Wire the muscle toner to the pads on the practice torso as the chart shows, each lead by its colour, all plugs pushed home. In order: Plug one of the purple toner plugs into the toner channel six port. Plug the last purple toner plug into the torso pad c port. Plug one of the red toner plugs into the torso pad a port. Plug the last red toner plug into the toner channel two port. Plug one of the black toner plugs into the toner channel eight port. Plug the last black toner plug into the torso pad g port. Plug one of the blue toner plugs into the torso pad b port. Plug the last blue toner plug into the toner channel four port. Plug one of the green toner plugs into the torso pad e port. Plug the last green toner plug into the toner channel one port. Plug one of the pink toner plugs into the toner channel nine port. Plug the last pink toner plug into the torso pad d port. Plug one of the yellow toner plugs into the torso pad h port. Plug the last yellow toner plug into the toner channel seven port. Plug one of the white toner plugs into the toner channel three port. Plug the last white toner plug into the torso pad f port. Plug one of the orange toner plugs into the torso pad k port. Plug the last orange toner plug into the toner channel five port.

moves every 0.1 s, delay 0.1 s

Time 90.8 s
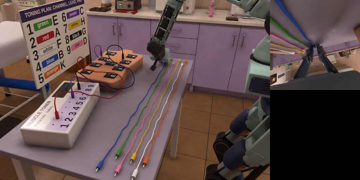C529 R539632575526557578405500531012e556514505

hold
hold
hold
hold
R498492499498501501500
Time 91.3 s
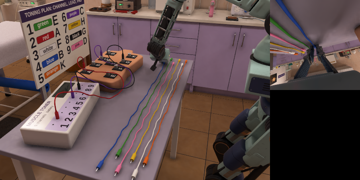C529 R539632575526557578405500531010e556514505

R496481499496503502500
R496469499493507502500
R495465498491510503500
R493461498490512504500
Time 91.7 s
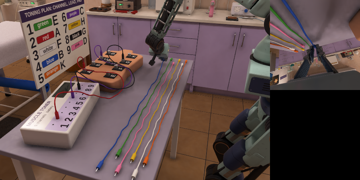C529 R538625574528562574407500536010e560507506

R493459498489513505500
R493458498489513506500e525480509
R493459497489514507500
R492461497489514507500
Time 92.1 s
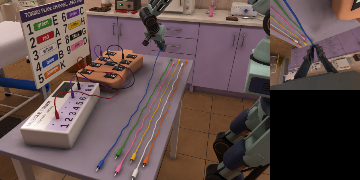C529 R535608573534575557414500552010e570496508

R490463496489514507500
R488467495490514508500
R486471495491513508500
R483475494491513508500
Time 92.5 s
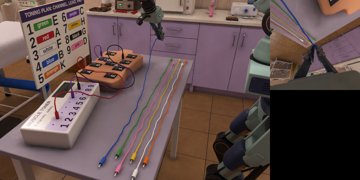C529 R531592571535586537427500568010e576492511

R481478493491514509500
R478482492492514510500
R476486490493513510500
R473490489493513510500
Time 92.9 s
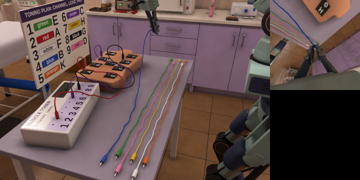C529 R522581568528594518442501582010e577494513

R470493488493513511500
R467496488494514512500
R466498487495514512500
R465501486495513512500
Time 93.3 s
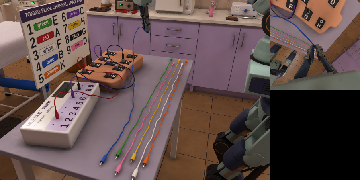C529 R510578563514599504459502591010e574499515

R463501486496513513500
R462501485497513513500
R462501485497513513500
R462502485498514513500
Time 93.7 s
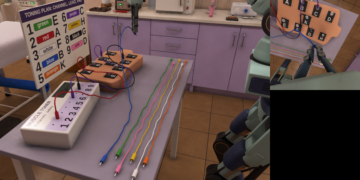C529 R494578556496600497478502597010e572501515

R461502486498514513500
R460501486499514514500
R460502485500513514500e501495497
R460503485501513514500
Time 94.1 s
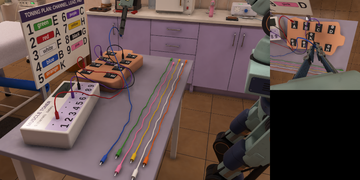C529 R477579550477597497498503600010e571501513

R460504486501514513500
R460505486502514513500
R461508487503513513500
R465516489503512512500
